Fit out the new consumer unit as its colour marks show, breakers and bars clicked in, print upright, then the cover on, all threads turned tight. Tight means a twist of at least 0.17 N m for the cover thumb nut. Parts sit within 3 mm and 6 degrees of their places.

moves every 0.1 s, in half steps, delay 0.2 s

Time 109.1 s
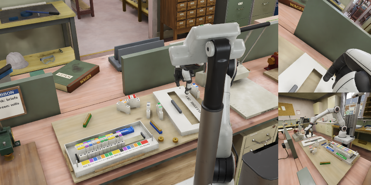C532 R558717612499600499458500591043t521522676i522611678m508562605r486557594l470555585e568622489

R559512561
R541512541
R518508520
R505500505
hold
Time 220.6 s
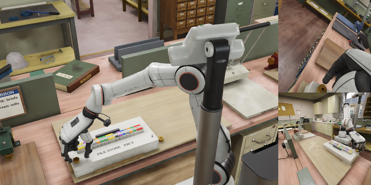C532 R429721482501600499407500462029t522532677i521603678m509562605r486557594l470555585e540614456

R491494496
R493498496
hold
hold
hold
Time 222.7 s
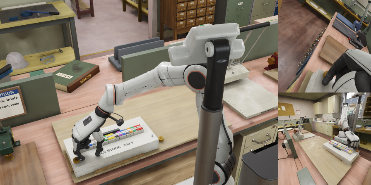C532 R441725485499600500407499463026t522532677i522597677m509562605r486557594l470555585e547612454

R468498485i499506501
R465498501i498507501
R466498515i498508501
R475498530i498505501
R490500537
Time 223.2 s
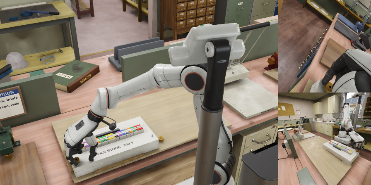C532 R433725481500600500408500462029t522532677i522603678m509562605r486557594l470555585e542613455

R504500538i499499500
R518498532i499497500
R530498523i500496499
R539498510i500495499
R540500494i501494499
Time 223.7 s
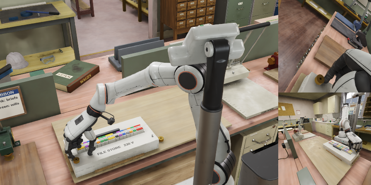C532 R434725490499600500407499462031t522532677i520606679m509562605r486557594l470555585e541614458

R539498481i501495500
R530490484i502496500
R518480493
R493474494i500501500
R468478487
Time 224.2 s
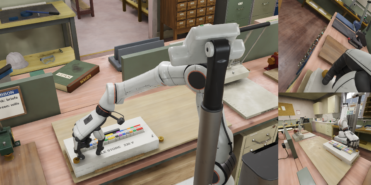C532 R442723488499600500407499463027t522532677i522599678m509562605r486557594l470555585e548612454

R436486472
R419494465
R444498474
R482498490
hold
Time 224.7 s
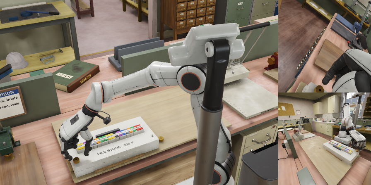C532 R427720482501600500407501462028t522532677i521601678m509562606r486557594l470555585e540614456

hold
R509514504
R515526505500500502500
R519524508
R519512508
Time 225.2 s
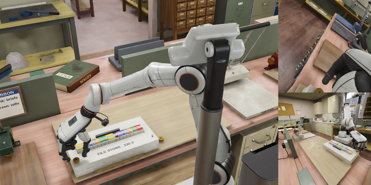C532 R429723483499600500407499462028t522532677i521601678m509562606r486557594l470555585e540614456

R515504517
R508502528
R512500531
R521500527i500496499
R531500517
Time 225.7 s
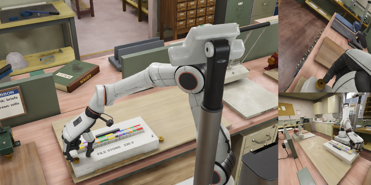C532 R431725488499600500407499462030t522532677i521604678m509562606r486557594l470555585e540614458

R537500508i501495499
R538498494i501495500
R533500480
R521500470
R512498464i500501500
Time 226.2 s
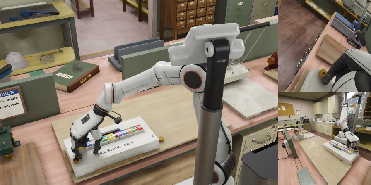C532 R440725489498600500407498463027t522532677i521598678m509562605r486557594l470555585e545612456

R512488474i500502500
R511478488i500503500
R493474496
R466478495
R436486493
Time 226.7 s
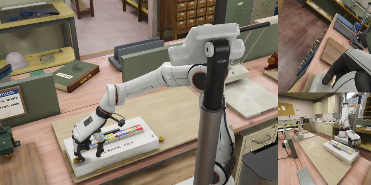C532 R441722483498600500407499463028t522532677i522600678m509562606r486557594l470555585e549611453

R420494492
R444498495
R482498498
hold
hold
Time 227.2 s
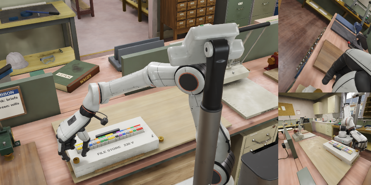C532 R427720482500600500407500462028t522532677i522600678m509562606r486557594l470555585e540614456

hold
hold
R502500498500476500500
R500502498500452500500
R500504500500442500500
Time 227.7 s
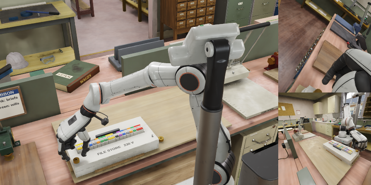C532 R427720482499600500408499461028t522532677i522600678m509562606r486557594l470555585e540614456

R502504500498442500500
R504502501498442498500
R502504500498444498500
R502504498498444500500
R502504498498442500500
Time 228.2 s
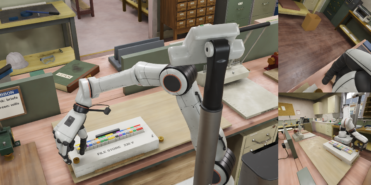C532 R427721482499600500445500417028t522532677i522600678m509562606r486557594l470555585e526621465

R502502500500442498500
R502504500500442498500
R504504499500442498500
R504504499500446498500
R502502498501468496500
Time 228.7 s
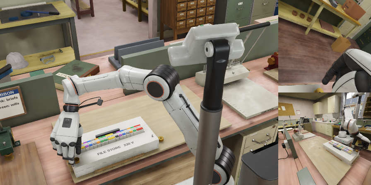C532 R427722482498600500496500400028t522532677i522600678m509562606r486557594l470555585e513630470

hold
R502498500500498498500
hold
R502498498
hold
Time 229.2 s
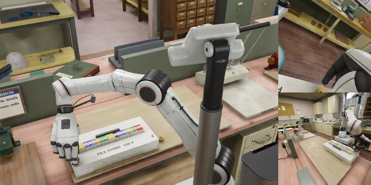C532 R427723482499600500511500401028t522532677i522600678m509562606r486557594l470555585e509633471

hold
hold
R505498497
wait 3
R502500500t500505500i500496500
R502504500
R502508498t500505500
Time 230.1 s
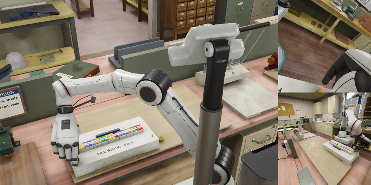C532 R428723481500600500511500401028t522532677i522600678m509562606r486557594l470555585e509633470

R502508498t499504500i499496500
Rt499504500
Rt500504500i500496500
Rt500504500i500495500
Rt500504500
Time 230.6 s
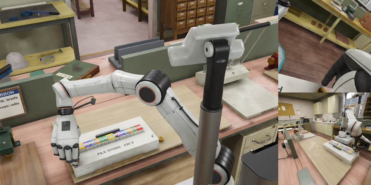C532 R428725481500600500511500401017t521540677i521595678m509562605r486557594l470555585e509633471

Rt500504500i500496500
R502498498500506500500t500499500i500495500
R502498498500522500500i500495500
R502498498500538500500i500495500
R504498499500550502500t501506499i501496499
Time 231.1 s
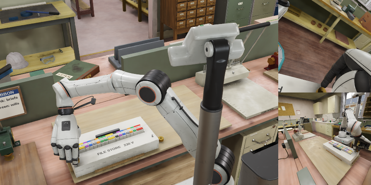C532 R427725481500600500507500400012t521542677i522588678m509562605r486557594l470555585e510632470

R502498500500558502500t502519495i503484495m500500497r499500497l500501497
R502496500500560502500t503531490i505474489m500499495r500500496l501501496
R502496500500560502500t504534488i505469487r500500496
R504496501500562502500m500500495r500500496l501501496
R504496501502562502500m500500495r500500496
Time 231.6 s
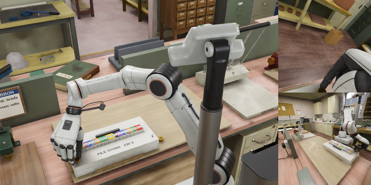C532 R427725481501600500459500409008t520544676i523585678m509562602r486557591l470556581e522623467

R502496500502560502500r500500496l501501497
R502496500502560502500m500500496r500501496l500501497
R502496500502562502500t506533488m500500496r500501496l500501497
R504496501502560502500
R504496501502560502500m500500496r499501496l500501497
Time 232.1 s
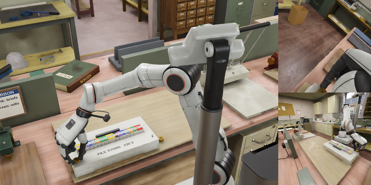C532 R427725481501600499416500446008t520544676i522585677m509562596r486558585l470558576e535616459

R504496501504558503500
R504496499504552503500m500501497r499501497l500501498
R504496499502546500500m500502498r500502498
R504496501502540500500
R504496501502534500500
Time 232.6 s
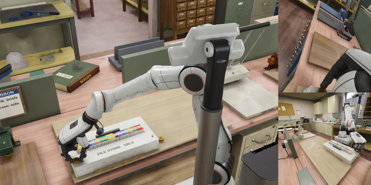C532 R427725482499600499400499495008t520545676i522585678m510563591r486559580l469559573e544612452

R504496499502530500500
R504496499502530498500
R504496499502530498500
R502496500502530500500
R504496499500528500500
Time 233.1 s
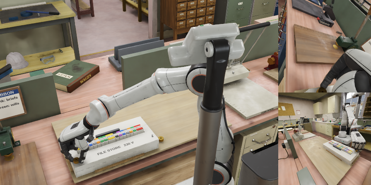C532 R427725482499600499404500527008t520545676i522586678m510564590r486560580l469559573e547611449

R504496499500528498500
R504498499500532498500
R504496499502538498500
R504496501502542498500
R502496500502548498500
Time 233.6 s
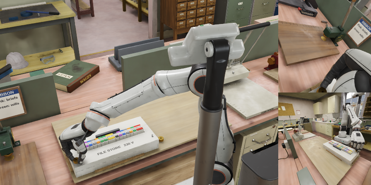C532 R427725482499600498415500553008t520546676i522586678m510564590r486560580l469559573e547611448

R502496500502554498500
R504496499502558498500
R504496499500560500500
R502496500500562498500
R502496498500562498500
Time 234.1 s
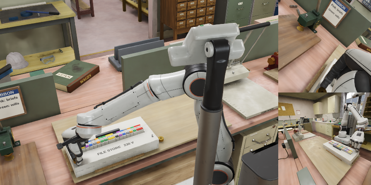C532 R427725482498600499450500587008t521546676i522586678m510564590r486560580l469559573e540613446

R502496498500560498500
R504496499500560498500
R504496499500554498500
R504496499498546498500
R504496499498540498500
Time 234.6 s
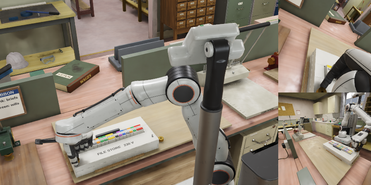C532 R427725482498600500504500600008t521546676i522586678m510564590r486560580l469559573e525618445

R502496498498538498500
R502496498500538498500
R504496499500538500500
R504496499498538500500
R504496499498540500500
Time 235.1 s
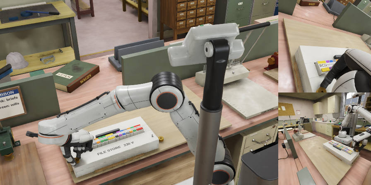C532 R428725482499600500538500593008t522545676i522586678m510564590r486560580l469559573e517623446

R502496498498538500500
R502496498498538500500
R504496499498538500500
R504496499500540500500
R504496499500540500500
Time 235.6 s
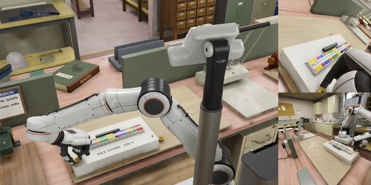C532 R428725482499600500571501571008t521545676i522586678m510564590r486560580l469559573e506630448

R504496499498540500500
R505496497498538500500
R505496497498538500500
R505496497498538500500t508532489i505469487m499500499r499501499
R505496497498538500500
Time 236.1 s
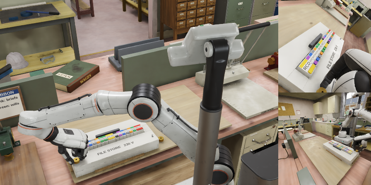C532 R428725482499600501591500541008t519545676i523585678m510564590r486560580l469559573e499637452

R505496497498528502500
R503496496498512502500t510533488
hold
hold
R503496496500512500500
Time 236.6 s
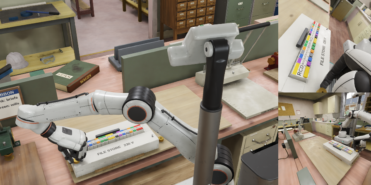C532 R428725482499600500598501519008t517545676i522585678m509564589r485561579l469559573e497640455

R503496496500524500500
R502496498498530502500t512533488i505471488
R502496498498528502500
hold
R502496498500506500500
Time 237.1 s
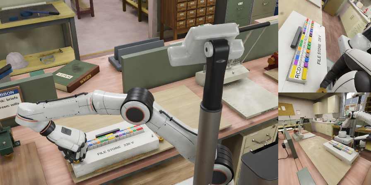C532 R428725482499600500600501502008t517545676i524585678m509564589r485561579l469559573e495643457

hold
Rt514533488
Rt511525492i502477491
R502494498t504509498i500492498
R502492498t500499500i500501500
R502494498t500499500i500501500
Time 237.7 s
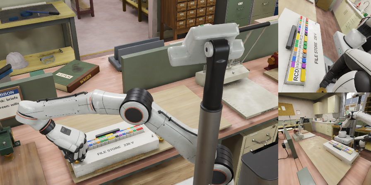C532 R428725482500600501600500498009t517545676i524585678m509564589r485561579l469559573e495643458

R504494499t500498500i500502500
R507476504500502502500t500498500i500501500
R518458510500504502500t501495500i499505500m500499502r500499502l500499502
R554462527500514500500t503490500i499511500m500500503l500500504
R587480543500524500500t504489500i498513500m500498510r500497509l501497507
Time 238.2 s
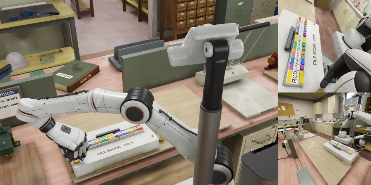C532 R429720483499600500600501496014t516541676i524589678m509564589r485560580l469559573e497641458

R606490552498528500500m500500508r500498506l502496506
R611494554498530498500t502497500m500500509r500499504l501498506
R613498556498532498500m500500508r500500503l501498504
R611500554498530498500m500498506r500500503l501500503
R615500556500530498500m500500503r500500503l501500503
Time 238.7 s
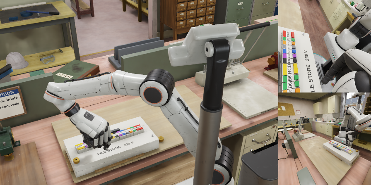C532 R452717495498600500596502474031t520531676i522602678m509563600r486558587l469556581e512628462

R611498554501530496500m500500501r500500503
R611498554499532496500t501500500r500500503
R613500556498532498500m500500501r500500503
R613500556500530498500
R611502556501530496500r500500501
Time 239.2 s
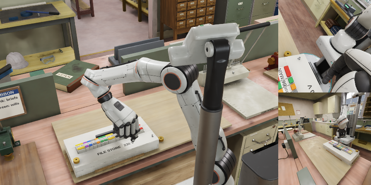C532 R485717511498600500583501444030t521531676i522602678m509562605r486558593l470556585e533618467

R611506556501530496500
R609516553501530496500
R595538546500526498500
R580558539500520498500
R550562523500512498500
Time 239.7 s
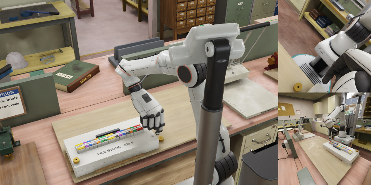C532 R513721526498600500565501424030t521531676i522602678m509562605r486558594l470556585e544616471

R521550508
R506530501502502498500
hold
hold
hold
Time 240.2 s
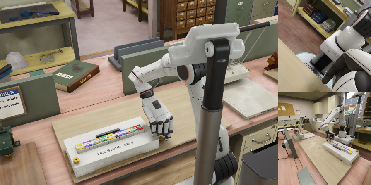C532 R519733529499600500560500420030t521531676i522602678m509562605r486558594l470556585e543618476

R500512500500498500500t500502500i499497500
R500524500500498498500t500504500i499495500
R500528500i500494500
R500522500t500504500i500494499
R502514500t500503500i500494499
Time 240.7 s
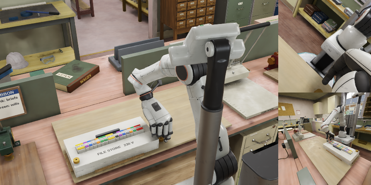C532 R519737529500600500561500421025t522534676i521598678m509562605r486558594l470556585e542619478

R502508498t500503500i500495500
Rt500503500
Rt500504500i500496500
Ri500495500
Rt499504500i500495500
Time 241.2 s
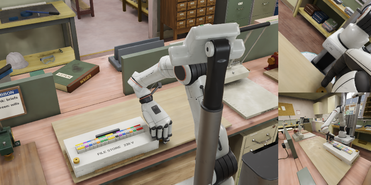C532 R519739529500600500561500421017t522538676i522592678m509562605r486558594l470556585e541620479

Rt499504500i500495500
Ri500494500
Rt500504500i500494500
Rt501503499i501496498l500500499
Rt501509498i501492497m500500496r500500496l500500497
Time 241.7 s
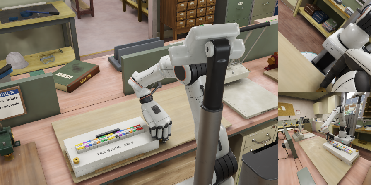C532 R519739529500600500561500421011t521542677i522586679m509562605r486558594l470556585e541620479

Rt502513497i502489496l501500496
Rt501513497m500500495r500500496l501501496
R500500500t501513497i502488497m500500495r500500496l501501496
Rr500500496
Rm500500496r500501496l501501497
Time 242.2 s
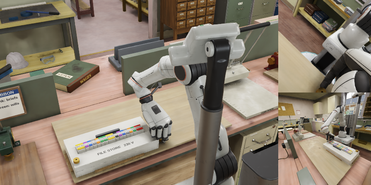C532 R519739529500600500561500421009t521543677i522585678m509562601r486557589l470556580e541620479

Rm500500496r500501496l501501497
hold
R502484498m500500496r500501496l500501497
R502458498500496500500m500500496l500501497
R498432498500484500500
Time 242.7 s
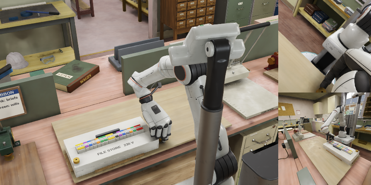C532 R519738529500600500561500421009t521543677i522585678m509563594r486558583l470558575e541620478

R495420493500464500500t502513497m500501497r499502498l500501498
R494426491500448500500
R492446490500442498500
R492466490498440498500
R490478490498438498500
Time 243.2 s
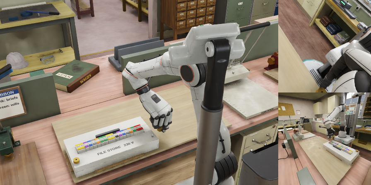C532 R518721528499600501581501442010t521543677i522585678m509564590r486560580l469559572e545615469

R492484488500438498500
R492490488500438500500
R494494491500440500500
R494496491502440500500
R492496488502438500500
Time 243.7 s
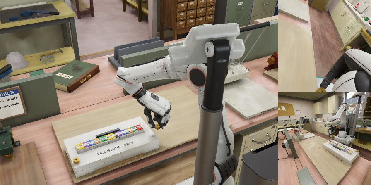C532 R515717525500600500600500501010t521543677i522585678m509564590r486560580l469559572e551611455

R492498488500438500500
R492498490500440500500
R492498490500440500500
R492498490502440502500
R492500488502440502500
